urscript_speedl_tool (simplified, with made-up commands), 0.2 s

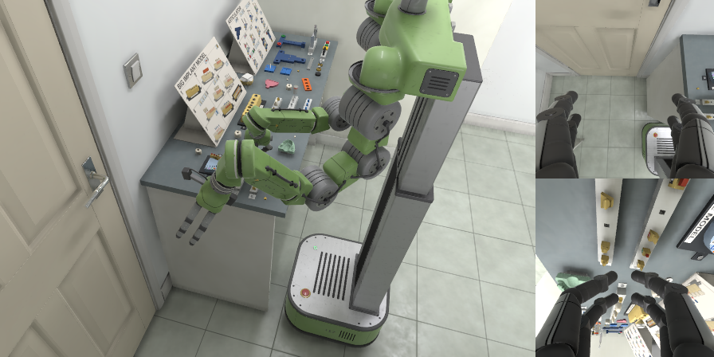R -2 1009 1163, 2 87 50, -100 0 5, 18, tips 18 -17 146, 18 17 146, -18 17 146, -18 -17 146. L -149 787 638, -44 89 12, 26 0 97, 126, tips 18 74 147, 18 -74 147, -18 -74 147, -18 74 147. Base. Camera 1085, 2 71 70, 100 -3 0

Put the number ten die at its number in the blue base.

right: speedl(in_tool([-0.006, -0.091, 0.011, 0.23, 0.01, 0.46]), a=5)
right: rq_move(218)
right: set_thumb([0.000, 0.000, 0.000])
right: set_index([0.000, 0.000, 0.000])
right: set_middle([0.000, 0.000, 0.000])
right: set_ring([0.000, 0.000, 0.000])
left: speedl(in_tool([0.000, 0.000, 0.000, 0.00, 0.00, 0.00]), a=5)
left: rq_move(0)
left: set_thumb([0.000, 0.000, 0.000])
left: set_index([0.000, 0.000, 0.000])
left: set_middle([0.000, 0.000, 0.000])
left: set_ring([0.000, 0.000, 0.000])
set_base([0.000, 0.000, 0.00])
